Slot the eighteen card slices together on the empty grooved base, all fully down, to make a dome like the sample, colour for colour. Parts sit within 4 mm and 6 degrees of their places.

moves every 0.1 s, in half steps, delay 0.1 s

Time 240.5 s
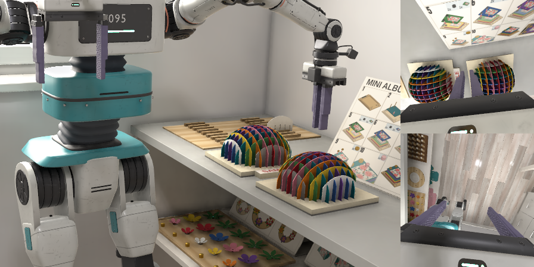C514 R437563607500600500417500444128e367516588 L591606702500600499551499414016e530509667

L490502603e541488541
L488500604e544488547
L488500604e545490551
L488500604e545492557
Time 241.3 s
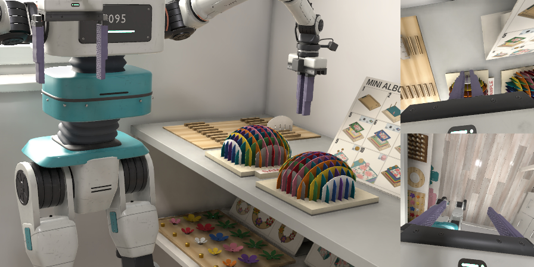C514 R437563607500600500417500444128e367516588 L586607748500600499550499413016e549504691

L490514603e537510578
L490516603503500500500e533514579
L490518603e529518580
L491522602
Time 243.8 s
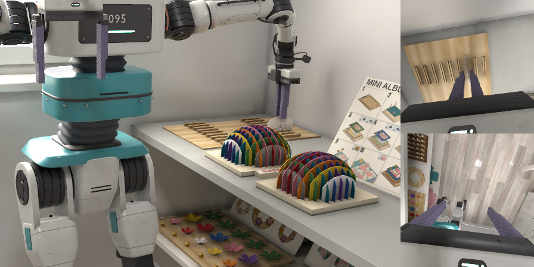C514 R437563607500600500417500444128e367516588 L579627820500600500548500412016e561528754

hold
hold
L500500500500500500484
hold
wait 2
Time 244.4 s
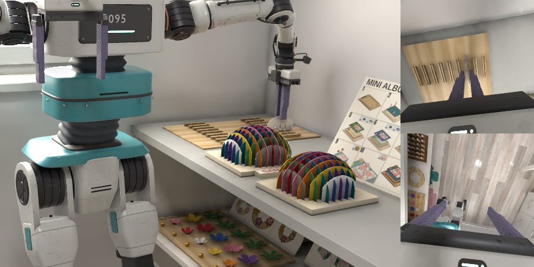C514 R437563607500600500417500444128e367516588 L579627820500600500548500412016e561528754

hold
hold
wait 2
Le496488507
Le491478511
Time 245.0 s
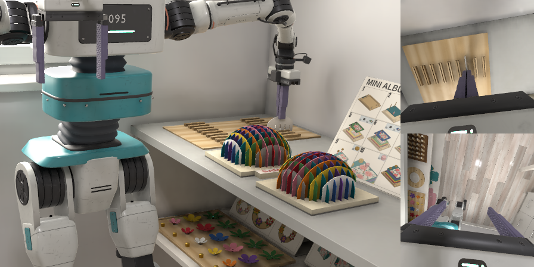C514 R437563607500600500417500444128e367516588 L579627820500600500548500412002e561528754

Le491480514
Le490480512
Le490482512
Le490482512
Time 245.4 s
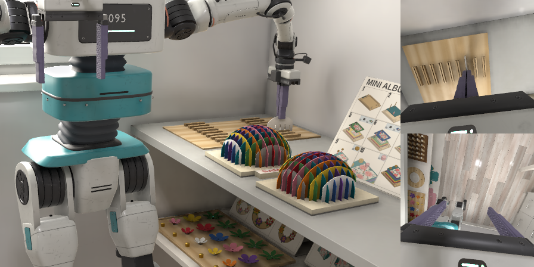C514 R437563607500600500417500444128e367516588 L579627820500600500548500412002e559523757

Le488482514
Le487482515
Le487482515
L501500499e488484514
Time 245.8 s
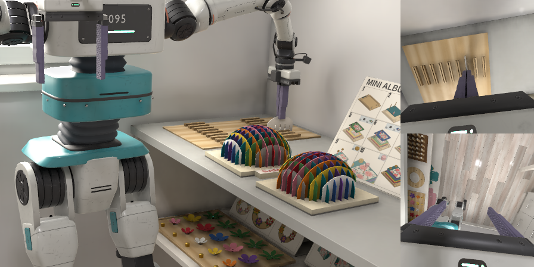C514 R437563607500600500417500444128e367516588 L579627820500600500548500412002e557520760

Le487484515
L500490500
L500464500
L500436500
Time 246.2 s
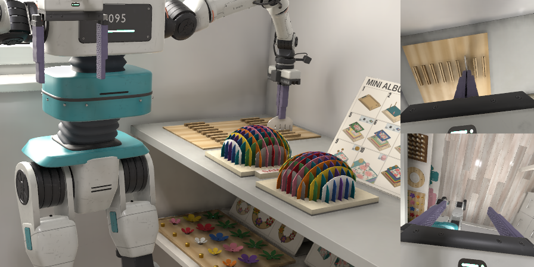C514 R437563607500600500417500444128e367516588 L579626820500600500548500412002e554516763

L499414499e491452478
L499404496e488448476
L499404487e488448470
L498412472
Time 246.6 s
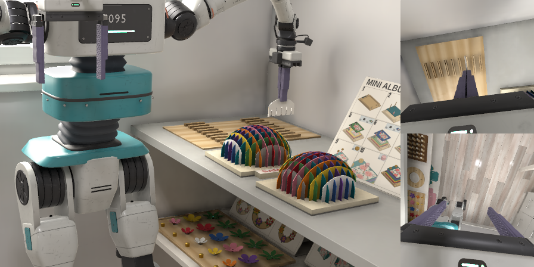C514 R437563607500600500417500444128e367516588 L579608819501600500548500412002e553506758

L499426449
L498438428
L499452414e484448424
L499464405e481454422
